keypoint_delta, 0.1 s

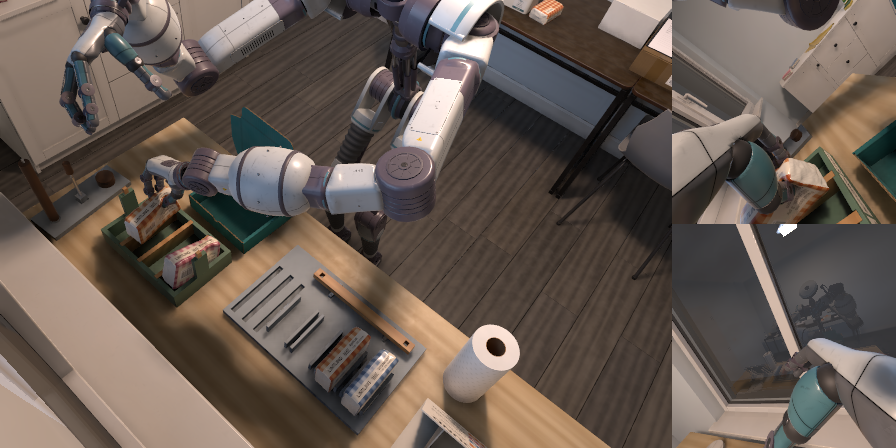R -291 641 690, 57 56 -60, -66 -13 -74, 119, tips 21 -14 152, 30 130 154, 6 130 155. L -332 1072 828, -32 94 -8, 74 20 -64, 10, tips 22 -37 152, 34 -67 154, 8 -68 154. Camera 1230, 9 81 58, 99 -11 0

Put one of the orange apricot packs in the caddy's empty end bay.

R499500501500499499500499499t500500500 L475500521490498507506502493t501487497i498507498m500507497
